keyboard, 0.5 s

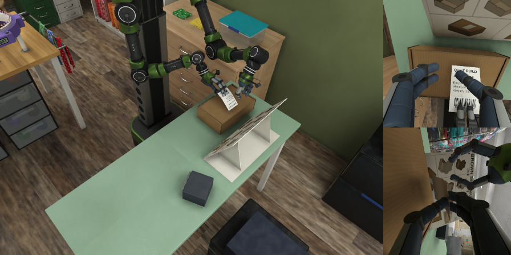R 197 1038 1131, 67 18 -72, 13 -98 -12, 0, tips 0 -6 145, 12 6 146, -12 6 146. L 300 1027 1094, 1 100 1, -73 2 -68, 29, tips 0 24 145, 12 -23 147, -12 -23 146. Base. Camera 1204, 2 77 64, 100 -2 0

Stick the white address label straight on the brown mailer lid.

R> a2 f8 w1 L> a12 f4 s4
